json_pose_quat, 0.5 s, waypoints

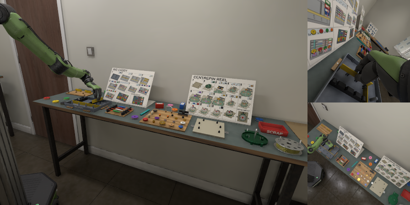R 284 -576 50, -19 -4 -98, -59 -79 15, 0, tips 15 39 124, 24 52 126, 6 54 125, -10 43 56. Base. Camera -1020 -708 455, 92 -23 -32, -23 -97 3
{"arm": {"position": [0.284, -0.576, 0.050], "rotation": [0.052, 0.942, -0.320, -0.085], "gripper": 0.000, "thumb": [0.015, 0.039, 0.124], "index": [0.024, 0.052, 0.126], "middle": [0.006, 0.054, 0.125], "ring": [-0.010, 0.043, 0.056]}, "base": [0.000, 0.000, 0.000]}

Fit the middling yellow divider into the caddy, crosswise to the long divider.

{"arm": {"position": [0.286, -0.577, 0.040], "rotation": [0.046, 0.943, -0.320, -0.081], "thumb": [0.017, 0.049, 0.121], "index": [0.023, 0.047, 0.124], "middle": [0.006, 0.050, 0.123], "ring": [-0.010, 0.042, 0.057]}}
